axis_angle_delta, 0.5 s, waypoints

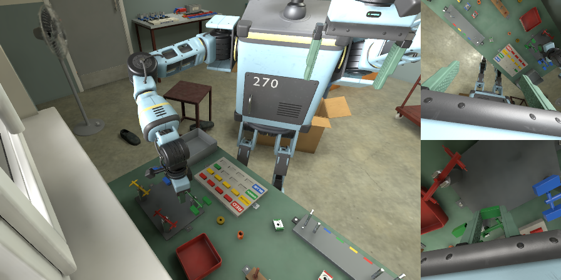R 488 -261 852, -1 0 -100, -76 -65 0, 33. L 474 98 1338, -1 0 -100, 0 -100 0, 110. Base. Camera 921 -23 1509, -74 -22 -64, -29 96 1

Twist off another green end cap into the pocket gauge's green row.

right position: -4.1 2.3 2.8; rotation: 0.00 -0.02 1.00 6.0; gripper: 0.0
left position: 0.0 0.0 0.0
base: 0.0 0.0 0.0
